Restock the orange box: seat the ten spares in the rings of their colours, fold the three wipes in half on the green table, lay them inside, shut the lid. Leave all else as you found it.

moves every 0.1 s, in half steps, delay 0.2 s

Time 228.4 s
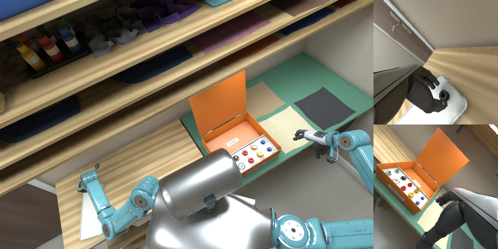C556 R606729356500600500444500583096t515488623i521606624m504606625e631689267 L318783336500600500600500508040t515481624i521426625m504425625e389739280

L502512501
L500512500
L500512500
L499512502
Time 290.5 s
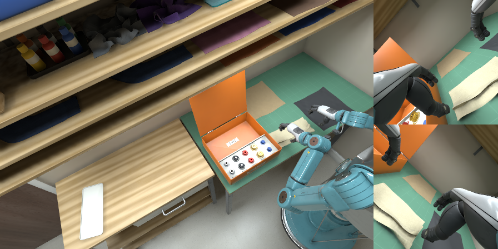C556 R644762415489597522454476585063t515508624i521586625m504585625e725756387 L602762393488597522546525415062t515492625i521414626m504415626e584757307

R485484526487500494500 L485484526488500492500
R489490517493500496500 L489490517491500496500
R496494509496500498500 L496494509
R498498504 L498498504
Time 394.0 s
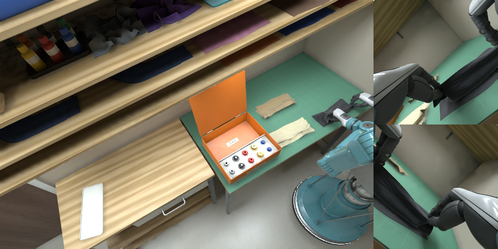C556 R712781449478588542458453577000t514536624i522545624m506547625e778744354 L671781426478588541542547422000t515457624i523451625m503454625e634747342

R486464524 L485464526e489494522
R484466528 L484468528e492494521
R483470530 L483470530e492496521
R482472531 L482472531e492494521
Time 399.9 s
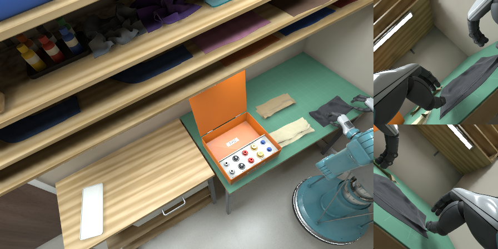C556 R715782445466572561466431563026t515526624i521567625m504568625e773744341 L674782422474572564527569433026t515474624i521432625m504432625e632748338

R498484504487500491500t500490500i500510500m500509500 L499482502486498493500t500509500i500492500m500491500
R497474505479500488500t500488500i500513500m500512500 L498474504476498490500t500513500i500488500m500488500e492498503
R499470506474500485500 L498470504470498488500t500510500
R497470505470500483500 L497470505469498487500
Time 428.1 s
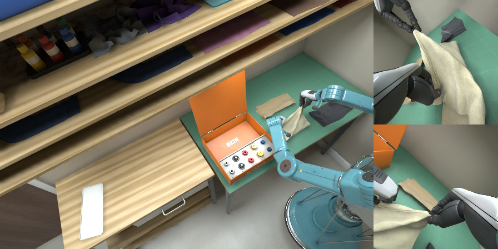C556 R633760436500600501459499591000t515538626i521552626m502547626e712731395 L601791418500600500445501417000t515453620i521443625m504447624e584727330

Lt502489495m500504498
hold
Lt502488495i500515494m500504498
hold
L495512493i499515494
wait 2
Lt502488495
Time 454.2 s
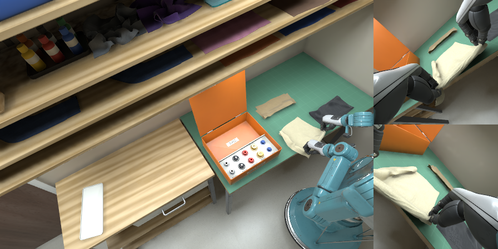C556 R659781406501600501439500579000t514542624i521552626m504542623e747737381 L630779370500600500561500421000t516453621i519444625m505450623e604747291

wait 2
L500500500
hold
R500500500500498500500
hold
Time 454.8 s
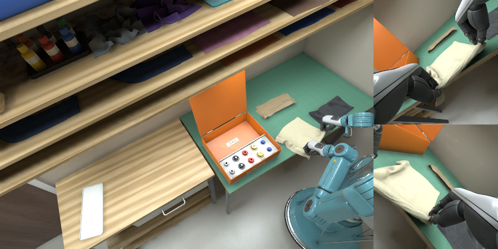C556 R659782406500600501439500579000t514542624i521552626m504542623e747738381 L630780370500600500561500421000t516453621i519444625m505450623e604747291

hold
R500496500 L499494502500498500500
R499494502 L498486504
R498490504 L496478509
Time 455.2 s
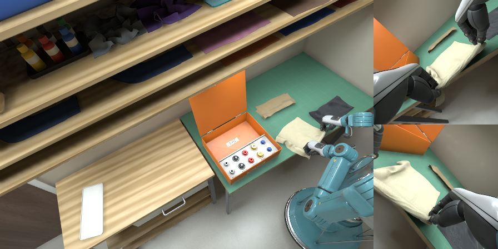C556 R659782406500600501439500579000t514542624i521552626m504542623e747737381 L630780370500600500561500421000t516453621i519444625m505450623e604747291

R497488505 L493474510
R496488509 L491470513
R495486511499498502500 L490468515500498500500e496498527
R495486511 L489470519
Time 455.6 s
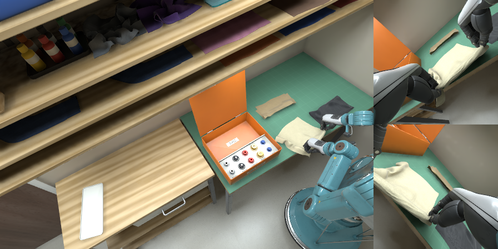C556 R658779407500600501439500579000t514542624i521552626m504542623e746737382 L629774372500600500562500421000t516453621i519444625m505450623e605747294

R494488513 L486472520500498500500
R493488514 L486476520
R493488514500498500500 L487478522500498500500
R489488517e490492520 L484480523
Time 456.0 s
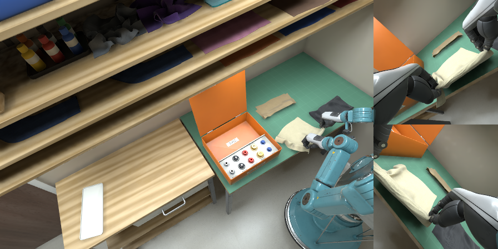C556 R657776410500600500438500578000t514542624i521552626m504542623e745736384 L626768376500600500562500422000t516453621i519444625m505450623e604746299

R489488519 L481480524500498500500
R487488522 L480482528
R487490522500498500500 L480484528500498500500
R485494522 L480492528
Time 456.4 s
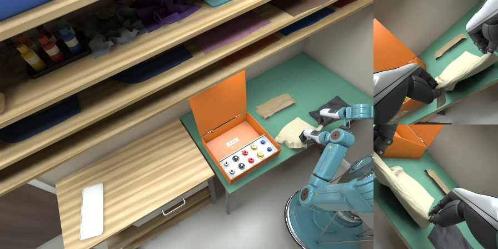C556 R654774414500600500437500578000t514542624i521552626m504542623e743735388 L623764381500600500563500423000t516453621i519444625m505450623e603745305

R485498522500498500500 L478496527500498500500
R486502520 L477504529
R486504520500498500500 L477508529500498500500
R487508518 L476512526
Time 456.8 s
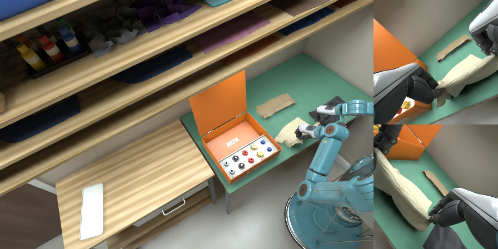C556 R651773418500600500436500577000t514542624i521552626m504542623e740734390 L618763387500600499564499423000t516453621i519444625m505450623e602744309

R485510517500498500500 L477512524502498501500
R485510517 L477514524e487492509
R487510518500498500500 L479516525
R488510516 L480518523501498498500
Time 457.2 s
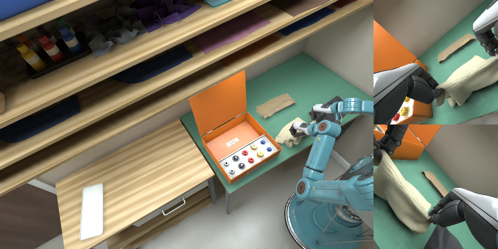C556 R648775422500600500435500576000t514542624i521552626m504542623e736734392 L614766393500600500565500424000t516453621i519444625m505450623e601743312

R487512514 L479520521
R487514514502498501500 L479522521500498500500
R487514514 L479524521
R487514514500498500500 L481526520500498500500
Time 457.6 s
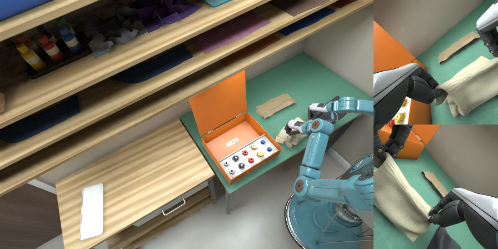C556 R646777425500600500435500576000t514543624i521552626m504543623e734734392 L610770397501600500566499425000t516453621i519444625m505450623e600742313

R489516513 L483528516
R488516510 L484528514
R488516510 L486528515
R488518510 L486528515
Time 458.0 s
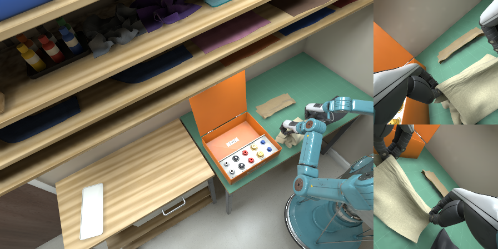C556 R643780427500600500434500575000t514543624i521552626m504543623e731734393 L606775401501600499567499425000t516453621i519444625m505450623e599741314

R491518509 L486530515
R492518507 L488528512
R493516505 L489526508
R496512505 L492522507
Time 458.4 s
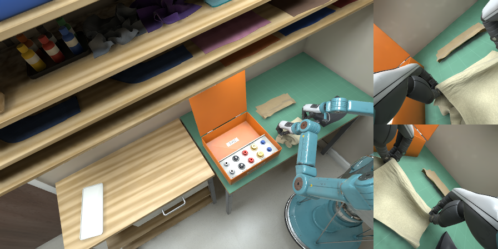C556 R641784429500600500434500575000t514543624i521552626m504543623e728734392 L603781404500600499567499426000t516453621i519444625m505450623e599741315

R496508503 L495516506
L496508503
R500502500
hold
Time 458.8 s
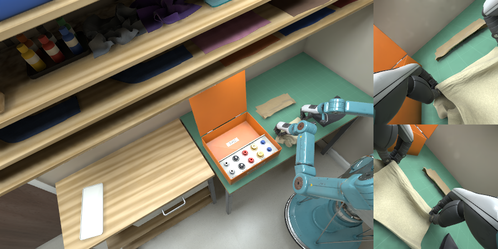C556 R640786430500600500434500575000t514543624i521552626m504543623e727734392 L601786406501600500567499425000t516453621i519444625m505450623e599741316

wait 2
Rt503520491i498483492m501499498 Lt501489495i501514494m500501499
Rt502507496i499495497m500507501 Lt500502500i501504498m500494501
Rt501492500i499510500m500515502 Lt499516503i501493500m500486502
Rt500486501i499514501m500515502 Lt499521503i501489500m500484502
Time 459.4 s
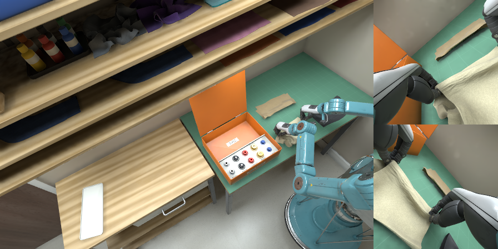C556 R640786430500600500434500575000t515543624i523553626m504545623e727735392 L601786406500600500567499425000t516453621i520444625m504448623e599741316

Rt501484501i499512499m500511501 Lt499520502i501488500
Rt500491501i500506499m501509501 Lt500510501i501494501
Rt500497500i500501499 Lt500503500
Ri500499500m500504500 Lt500499500
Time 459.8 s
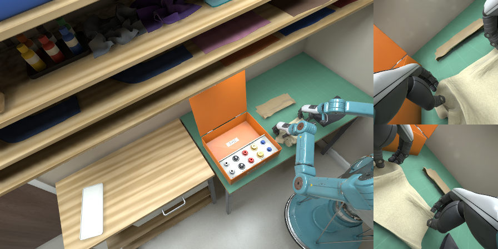C556 R640786430500600500434500575019t515529624i521566625m504561625e727735392 L601786406500600500567499426027t515475624i521432625m504433625e599741316

Li500501500
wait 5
R496502505 L497500501
R491502509 L494500504
R486502515 L488500507
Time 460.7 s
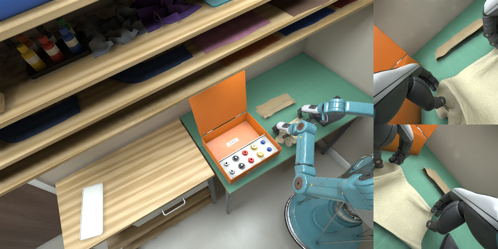C556 R640786430500600500434500575021t515529624i521565625m504565625e727735392 L601786406500600500567499426026t515474624i521433626m504432625e599741316

R481502520 L485498513502500501500
R478500523 L481496515
R477500524 L479492516502502501500
R475494528500502500500 L478486518500504500500
